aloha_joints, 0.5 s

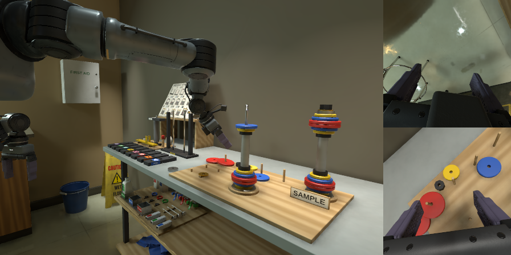R joints 79 63 -90 77 -74 -41 -2, 546 -615 136, 21 -59 -78, -97 -25 -7, 94. L joints -21 7 -18 131 -1 -109 20, 277 160 22, 0 0 -100, 0 -100 0, 94. Torso joints 484. Base. Camera -391 -611 309, 98 15 -12, 16 -99 1
[-0.367, 0.123, -0.319, 2.294, -0.015, -1.908, 0.356, 1.00, 1.373, 1.099, -1.568, 1.336, -1.288, -0.721, -0.035, 1.00, 0.484, 0.000, 0.000, 0.000]

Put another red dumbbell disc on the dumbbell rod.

[-0.368, 0.122, -0.319, 2.293, -0.015, -1.907, 0.355, 1.00, 1.315, 0.853, -1.554, 0.856, -1.082, -0.647, -0.265, 1.00, 0.484, 0.000, 0.000, 0.000]
